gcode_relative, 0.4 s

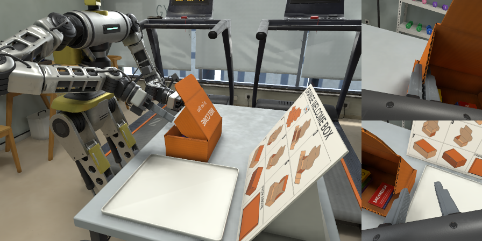R 428 -230 921, 82 17 -54, 40 -85 34, 44. L 460 24 875, 98 1 -21, 2 -100 2, 2. Base. Camera 706 -935 1219, -30 88 -38, 95 32 -1

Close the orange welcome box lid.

T1 G91 G1 X19.9 Y-0.1 Z25.1 A-9.6 B8.7 C9.3 S44.3
T2 G91 G1 X0.0 Y0.0 Z0.0 A0.0 B0.0 C0.0 S0.4
